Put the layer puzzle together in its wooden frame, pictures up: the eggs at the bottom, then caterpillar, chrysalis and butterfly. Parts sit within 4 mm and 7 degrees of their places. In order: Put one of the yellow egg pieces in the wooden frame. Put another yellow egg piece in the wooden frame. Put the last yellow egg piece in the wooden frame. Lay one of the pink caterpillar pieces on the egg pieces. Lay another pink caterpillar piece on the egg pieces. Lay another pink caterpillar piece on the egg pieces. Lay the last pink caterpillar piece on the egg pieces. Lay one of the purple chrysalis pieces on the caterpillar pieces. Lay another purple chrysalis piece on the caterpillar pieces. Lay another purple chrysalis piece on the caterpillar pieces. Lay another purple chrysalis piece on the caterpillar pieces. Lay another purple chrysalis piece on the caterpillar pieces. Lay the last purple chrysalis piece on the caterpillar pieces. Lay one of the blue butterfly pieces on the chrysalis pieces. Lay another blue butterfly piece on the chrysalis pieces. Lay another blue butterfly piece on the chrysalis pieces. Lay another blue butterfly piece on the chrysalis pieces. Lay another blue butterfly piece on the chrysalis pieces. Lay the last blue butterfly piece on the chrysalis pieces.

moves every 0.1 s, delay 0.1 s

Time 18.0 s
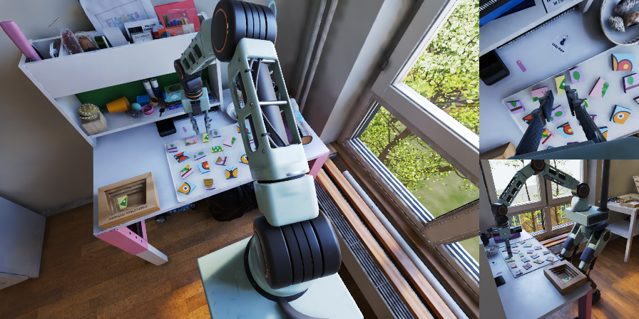C555 R461664404501600500598499520030e503544346 E478555

hold
R500501500501500500500
R500500500
hold
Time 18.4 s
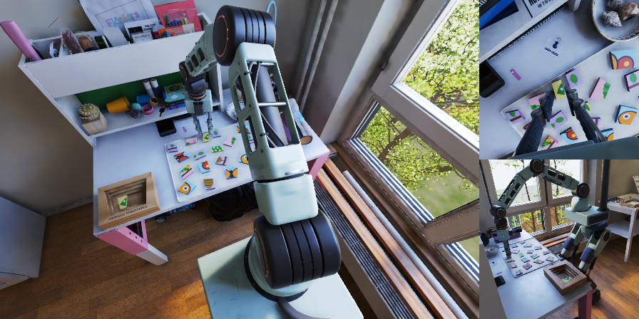C555 R463667406500600500600500509030e503546347 E478555

hold
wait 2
R499503500
R499506499
R499511499
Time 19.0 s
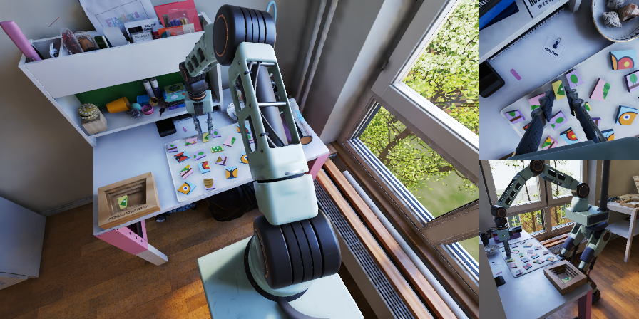C555 R463668406500600500600500510030e503546347 E478555

R500513498500500501500
R500513499
R500510499
R500506500
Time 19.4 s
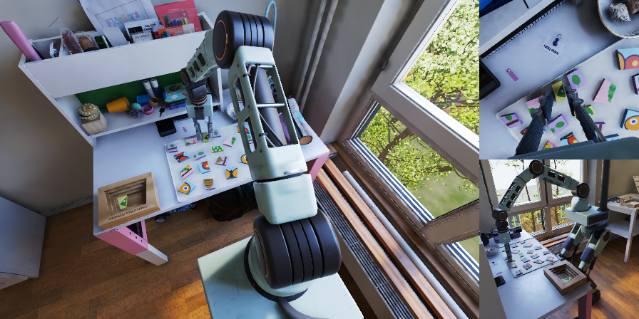C555 R463673406499600500600501510030e502548348 E478555

R500503500
hold
hold
R500500500500499500493
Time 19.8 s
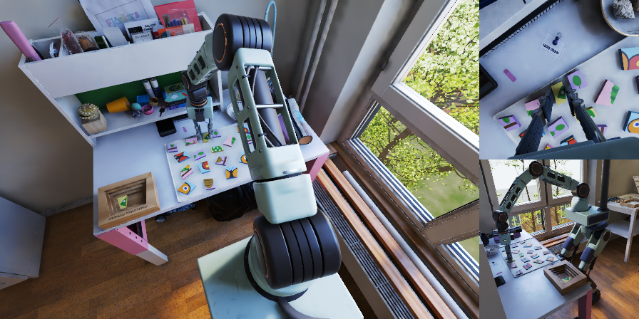C555 R463675406499600500600501510030e502550349 E478555

hold
hold
hold
hold
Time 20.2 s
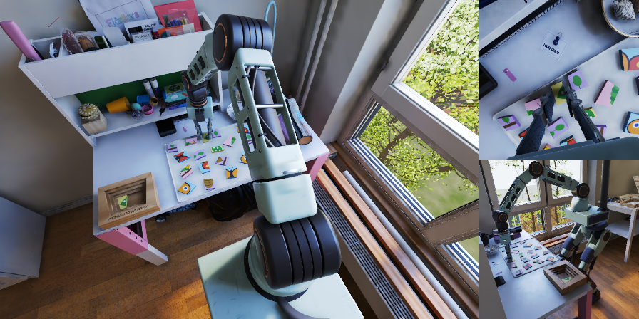C555 R463675406499600500599501511025e502550349 E478555

R500500500500500500497
R500500500500500500497
R500500500500500500497
hold
R500499500
R499493499
R498484498500498500500
R495473494500492501500
R491468488499485501500
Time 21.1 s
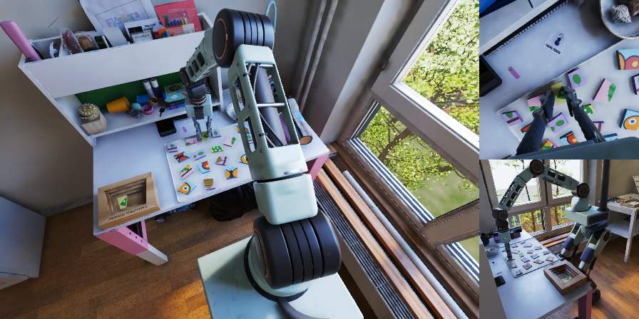C555 R462670405499600500599501513025e502547348 E478555

R485473480498477502500
R480484474497469503500
R478494471497464503500e506498500
R477499470496463502500e503503502
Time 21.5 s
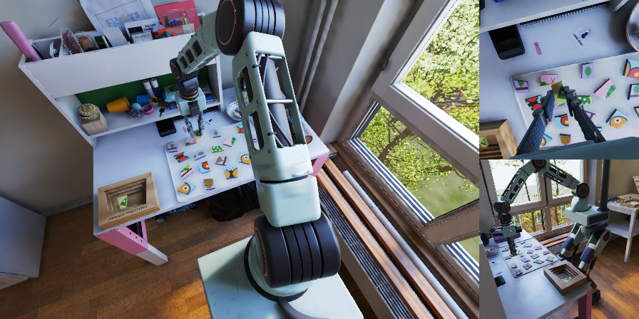C555 R455660396496600497587505549025e505540344 E478555

R477501469496463501500e499505503
R476501469496463501500
R476500469495462501500
R477500470495463501500
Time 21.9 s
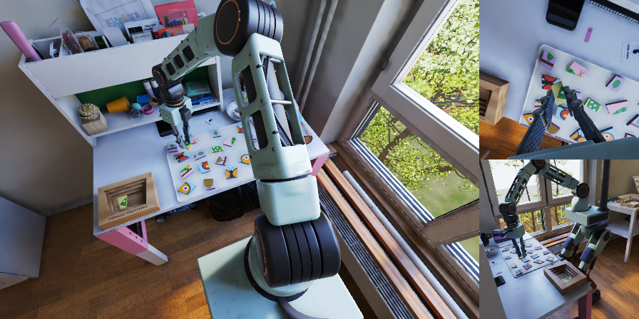C555 R446660384498600491553509584025e505541345 E478555

R477500470495463500500
R476500469496463499500
R477500470496463499500
R478500470496463498500
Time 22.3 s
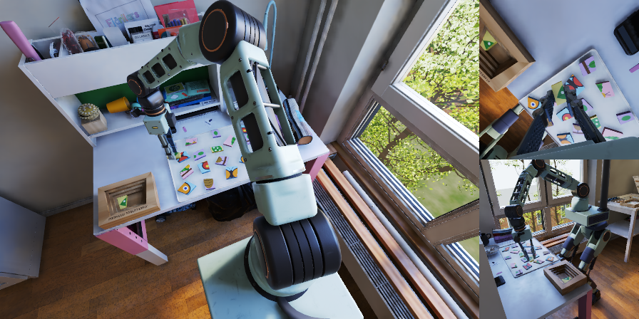C555 R436660371505599485500515599025e498545345 E478555

R478500470497464497500
R476500470497463497500
R477500471497463497500e473512493
R477501470498463497500e472511491
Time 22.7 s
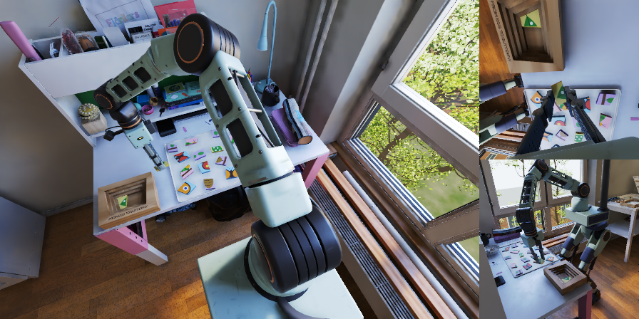C555 R425660356519597487443522579025e487549343 E478555

R478500471499463496500
R477499471499463496500
R477500471500463496500
R478501471500464496500
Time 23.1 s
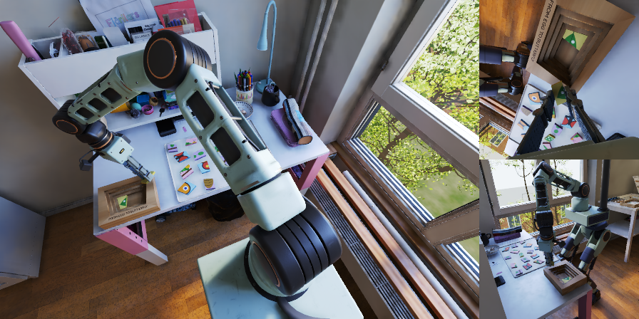C555 R416660345528596497414527543025e474553338 E478555

R479503472500466497500
R481504477501471497500
R486503484501479498500e487504489
R492501490501487499500e494503495
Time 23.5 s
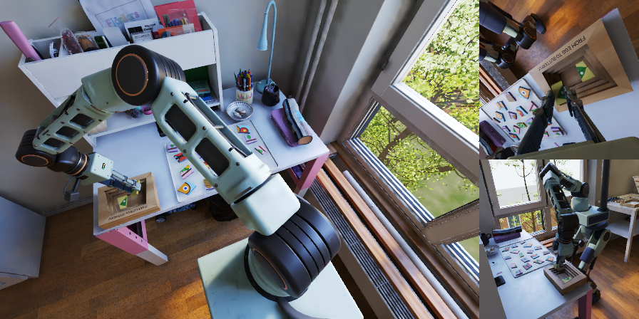C555 R407661333531594513405532496025e463555329 E478555

R497500496500494500500e498500498
Re499499499
R500500500
hold
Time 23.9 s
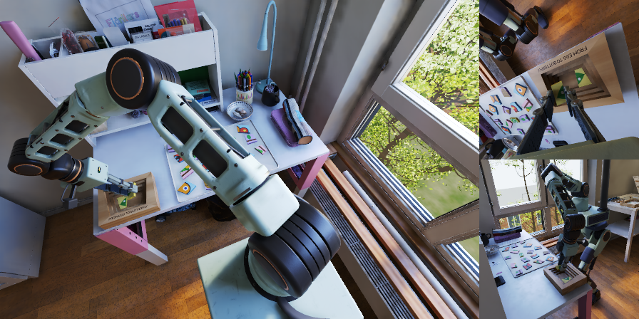C555 R405662331530594518407533484025e461555328 E478555

hold
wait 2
R500503500
R500507500
R500513499
